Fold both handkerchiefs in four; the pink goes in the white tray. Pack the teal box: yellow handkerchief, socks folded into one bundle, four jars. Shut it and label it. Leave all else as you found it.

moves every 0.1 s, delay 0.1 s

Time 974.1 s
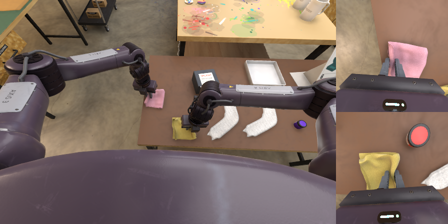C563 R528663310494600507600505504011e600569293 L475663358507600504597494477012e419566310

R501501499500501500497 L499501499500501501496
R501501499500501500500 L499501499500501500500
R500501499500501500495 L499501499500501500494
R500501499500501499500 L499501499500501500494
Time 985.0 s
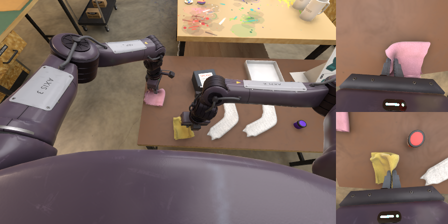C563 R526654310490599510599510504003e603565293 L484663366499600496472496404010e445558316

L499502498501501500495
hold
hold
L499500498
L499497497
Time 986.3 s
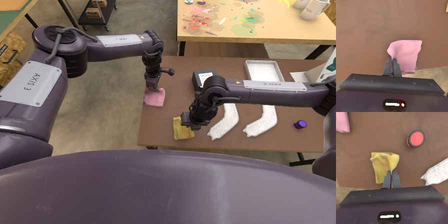C563 R526654310490599510599510504003e603565292 L484655364499600497473497404003e439553316

L499493496
L499497498
hold
hold
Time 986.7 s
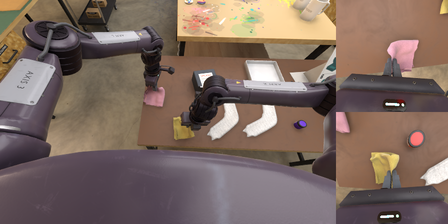C563 R526654310490599510599510504003e603565292 L483653363499600497474497404003e438552316

R497495499501500501500 L499495496
R495490499 L499490494500499500500
R494487499502499501500 L500488493
R494487499 L500489493500498500500
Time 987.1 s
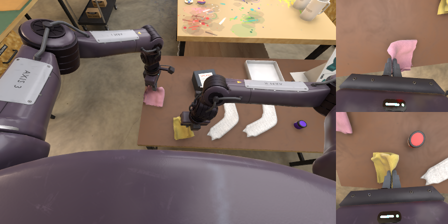C563 R524651310489599512599511504003e603564293 L483650362499600497475497403003e436550316

R494488500501500501500 L499489493500498500500
R494489500501499501500 L499489494500498500500
R494489500502499500500 L500490493
R493489500502499500500 L500491492500499500500
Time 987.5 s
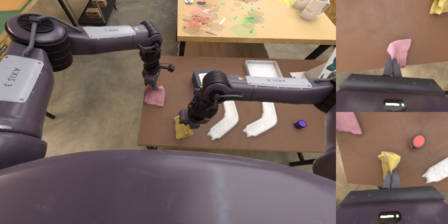C563 R522646310487598513599512506003e602562294 L483646360499600497477497403003e433548316

R493490500502499500500 L499491492500498500500
R494491500502499500500 L499491492
R494491500501498500500 L500491492500499500500e498492500
R494491500501498500500e495494505 L500491492500498500500e500490499
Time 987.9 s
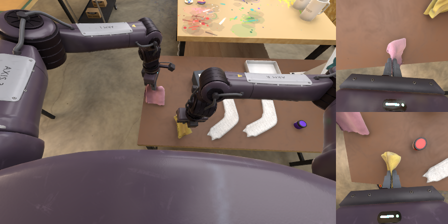C563 R520642311487598516599512507003e600561296 L483642357499600497479497402003e430545315

R496494499e497494504
hold
hold
hold
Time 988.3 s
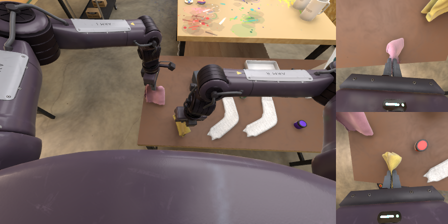C563 R518640311487598516599512509003e599559297 L483641355499600497481497402003e430543315

hold
R500499499
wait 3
R500498499 L500497499
R500492499e500494500 L500492499e502493500
